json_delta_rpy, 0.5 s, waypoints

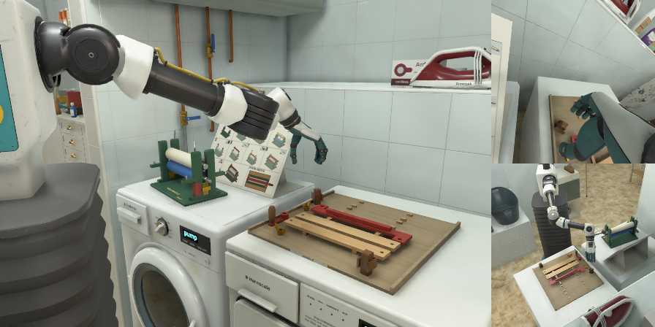R 330 -765 1013, 8 -1 -100, -13 -99 0, 61, tips 15 9 124, 21 84 126, 4 85 125, -13 85 122, -28 87 110. Base. Camera -706 -252 1306, 93 -27 -26, -29 -96 -2

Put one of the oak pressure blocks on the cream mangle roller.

{"arm": {"position": {"x": -25.7, "y": -32.1, "z": -58.9}, "rotation": {"roll": 0.1, "pitch": -0.2, "yaw": -2.4}, "thumb": {"thumb_x": 0.1, "thumb_y": -0.4, "thumb_z": 0.1}, "index": {"index_x": 0.0, "index_y": -0.1, "index_z": 0.0}, "ring": {"ring_x": 0.0, "ring_y": 0.8, "ring_z": 0.0}, "little": {"little_x": -0.1, "little_y": -0.1, "little_z": 0.0}}, "base": {"forward": 0.0, "left": -0.1, "turn_left": 0.0}}
